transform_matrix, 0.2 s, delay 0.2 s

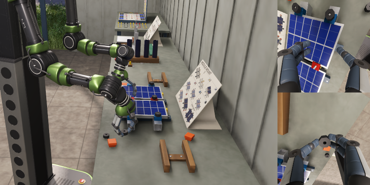R 576 -236 141, 0 0 -100, -68 -73 0, 21, tips 0 -19 144, 12 19 146, -12 20 146. L 462 102 149, 40 -9 -91, -81 -50 -30, 69, tips 0 44 145, 12 -42 146, -12 -43 146. Base. Camera 952 -1322 845, -26 88 -41, 95 30 5
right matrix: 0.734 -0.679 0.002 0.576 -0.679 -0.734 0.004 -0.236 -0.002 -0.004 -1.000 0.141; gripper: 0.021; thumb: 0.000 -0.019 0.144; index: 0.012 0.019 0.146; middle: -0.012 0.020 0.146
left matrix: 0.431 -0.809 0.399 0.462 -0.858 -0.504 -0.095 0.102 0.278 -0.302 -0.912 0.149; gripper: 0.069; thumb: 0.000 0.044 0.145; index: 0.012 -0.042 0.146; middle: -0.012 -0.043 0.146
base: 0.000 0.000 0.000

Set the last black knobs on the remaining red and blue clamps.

right matrix: 0.735 -0.679 0.000 0.576 -0.679 -0.735 0.004 -0.236 -0.003 -0.003 -1.000 0.142; gripper: 0.006; thumb: 0.000 -0.005 0.139; index: 0.012 0.008 0.142; middle: -0.012 0.007 0.142
left matrix: 0.909 -0.393 0.136 0.445 -0.384 -0.919 -0.087 -0.039 0.159 0.026 -0.987 0.125; gripper: 0.070; index: 0.012 -0.043 0.146
